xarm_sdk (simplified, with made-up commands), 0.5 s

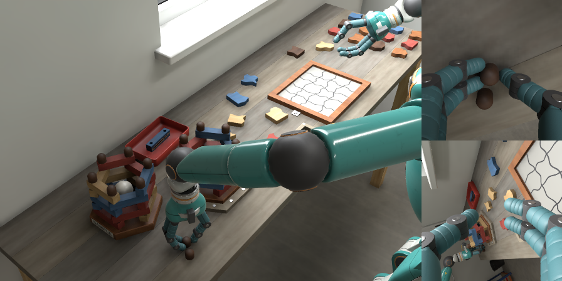R 488 -165 196, 56 66 -51, -33 -39 -86, 28, tips 0 -23 146, 12 22 147, -12 22 147. L 395 560 17, 0 1 -100, -40 -92 -1, 15, tips 0 17 145, 12 -15 147, -12 -16 147. Base. Camera -150 1027 924, 54 -54 -65, -71 -70 0
right.set_servo_cartesian([488.2, -165.3, 196.2, -120.7, 0.0, -40.3])
right.set_gripper_position(187)
right.move_thumb(0.0, -23.2, 145.5)
right.move_index(11.5, 21.7, 146.9)
right.move_middle(-11.5, 21.7, 146.9)
left.set_servo_cartesian([394.9, 560.0, 16.9, -179.5, 0.5, -23.5])
left.set_gripper_position(102)
left.move_thumb(0.0, 16.5, 145.4)
left.move_index(11.5, -15.3, 146.6)
left.move_middle(-11.5, -16.0, 146.7)
base.move(0.0, 0.0, 0.0)

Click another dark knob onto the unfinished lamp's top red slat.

right.set_servo_cartesian([488.3, -165.0, 196.1, -120.8, 0.0, -40.3])
right.move_thumb(0.0, -23.3, 145.5)
right.move_index(11.5, 21.7, 147.0)
right.move_middle(-11.5, 21.7, 147.1)
left.set_servo_cartesian([394.8, 560.1, 32.7, -179.5, 0.5, -23.5])
left.set_gripper_position(0)
left.move_thumb(0.0, -8.2, 133.9)
left.move_index(11.5, 5.1, 138.8)
left.move_middle(-11.5, 3.4, 138.8)
base.move(0.0, -0.1, 0.0)
